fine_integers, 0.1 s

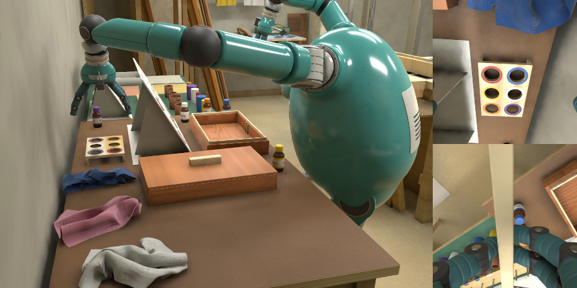R 396 -204 270, 31 0 -95, -17 98 -6, 6, tips 0 -12 145, 12 12 146, -12 11 146. L 544 496 188, 22 -20 -96, 70 71 1, 126, tips 0 75 145, 12 -74 147, -12 -74 147. Base. Camera -315 1312 502, 48 -81 -34, -86 -51 0
39585,-20399,26988,-2491,28135,-465,594,0,-1154,14481,1151,1150,14635,-1151,1149,14634,54382,49578,18780,10870,26426,-1494,12610,0,7514,14544,1151,-7406,14654,-1151,-7406,14654,0,0,0

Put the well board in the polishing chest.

39559,-20418,27017,-2490,28137,-462,0,0,907,13423,1151,-740,13739,-1152,-690,13788,55746,48283,16104,10861,26399,-1468,12610,0,7515,14544,1151,-7406,14654,-1152,-7406,14654,13,-14,2
